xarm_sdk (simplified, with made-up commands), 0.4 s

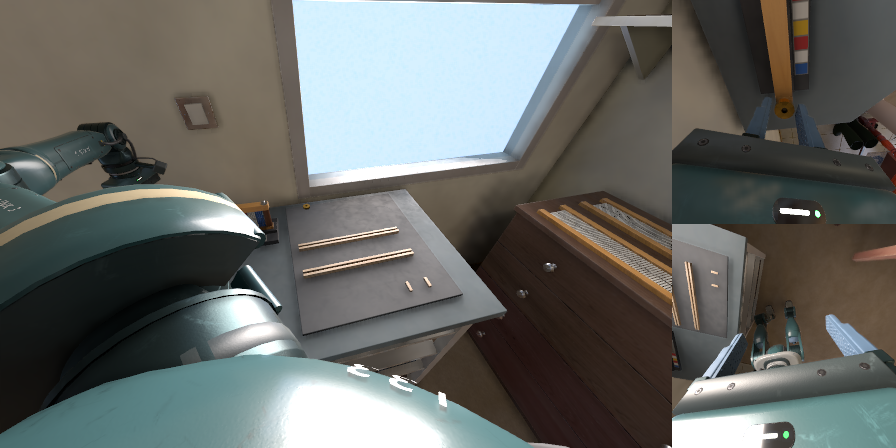R 390 -146 472, 0 0 -100, 0 -100 0, 110. L 45 780 148, -1 0 -100, -77 -64 1, 34. Base. Head 47 42. Camera 86 61 548, 51 54 -67, 73 -68 0
right.set_servo_cartesian([390.4, -145.6, 472.3, -180.0, 0.0, 0.0])
right.set_gripper_position(850)
left.set_servo_cartesian([44.5, 780.3, 147.9, 179.5, 0.2, -50.1])
left.set_gripper_position(265)
base.move(0.0, 0.0, 0.0)
head.move(47.0, 42.0)

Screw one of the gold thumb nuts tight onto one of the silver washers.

right.set_servo_cartesian([390.3, -145.5, 472.5, -180.0, 0.0, 0.0])
left.set_servo_cartesian([44.6, 780.1, 147.8, 179.8, 0.5, 0.1])
base.move(0.0, -0.1, 0.0)
